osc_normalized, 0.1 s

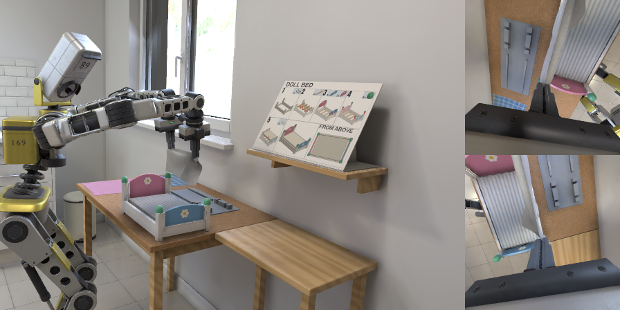R 550 -231 287, 12 21 -97, 94 29 17, 2. L 492 -45 289, 14 12 -98, -94 -29 -17, 2. Base. Camera 199 -1616 547, 34 93 -18, 94 -33 6

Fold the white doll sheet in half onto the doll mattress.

[0.001, 0.003, -0.054, 0.000, 0.000, 0.000, 1.00, 0.000, -0.001, -0.052, 0.003, -0.002, -0.001, 1.00, 0.000, 0.000, 0.000]
